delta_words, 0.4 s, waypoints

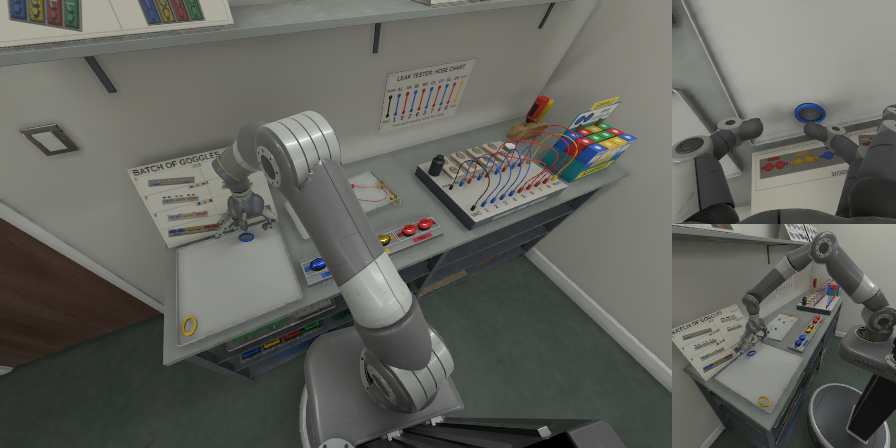R -297 701 539, -3 100 -1, -99 -3 -11, 51, tips 0 -38 160, 30 125 157, 0 36 162, -30 125 157. Base. Camera 1592, 0 78 62, 100 0 0

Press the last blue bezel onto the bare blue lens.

R left 39 down 10 away 4 ccw 17 open 1t500500500i500499500m500501500r500500501 B500500500
